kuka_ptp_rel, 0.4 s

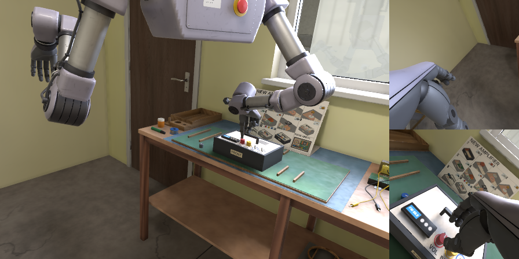R joints -44 13 118 -29 -66 86, 187 -408 141, 1 0 -100, 41 -91 0, 31, tips 15 24 124, 22 70 126, 5 69 125, -11 40 66, -27 38 59. L joints 3 19 133 16 -97 13, 440 320 353, 0 0 -100, -100 0 0, 96, tips 15 12 123, 26 -105 124, 5 -106 125, -16 -106 122, -40 -102 103. Torso joints 656. Base. Camera -635 444 536, 77 -54 -32, -55 -83 7

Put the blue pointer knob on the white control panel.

R: PTP_REL {A1 -2.18, A2 13.05, A3 -1.07, A4 13.68, A5 19.33, A6 -22.48}
R: GRIP(31.0)
L: PTP_REL {A1 0.00, A2 -0.05, A3 0.00, A4 -0.04, A5 -0.01, A6 -0.03}
